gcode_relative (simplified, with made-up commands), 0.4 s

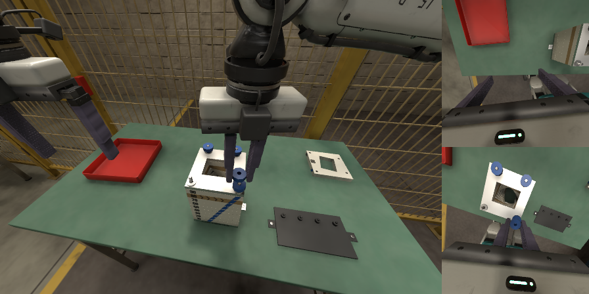R 342 -32 238, 1 1 -100, 6 -100 -1, 29. L 373 300 266, 0 0 -100, -1 -100 0, 128. Base. Head 1 41. Camera 155 1 472, 76 1 -65, 2 -100 0

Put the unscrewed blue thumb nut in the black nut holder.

T1 G91 G1 X-9.8 Y-62.8 Z-41.6 A-0.2 B0.1 C-34.6 S14.7
